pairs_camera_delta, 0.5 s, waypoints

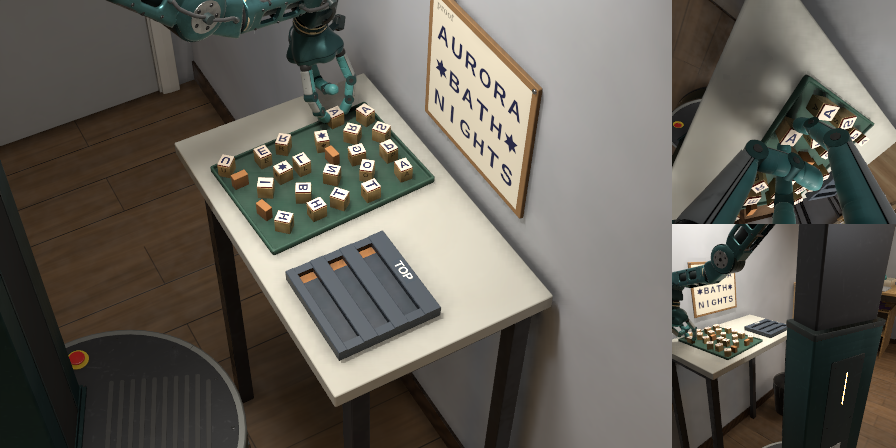R -10 -206 1959, 24 85 46, 49 31 -82, 32, tips 0 30 107, 19 11 157, -19 11 157. Base. Camera 1357, -2 -67 -74

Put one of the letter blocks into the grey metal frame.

position x=+9 y=-4 z=-50 rotation rx=+0.0 ry=-0.1 rz=+0.1 grip=-14 thumb thumb_x=+0 thumb_y=+0 thumb_z=-1 index index_x=-11 index_y=-6 index_z=-4 middle middle_x=+11 middle_y=-6 middle_z=-4 | base forward=+0 left=+0 turn_left=+0.0
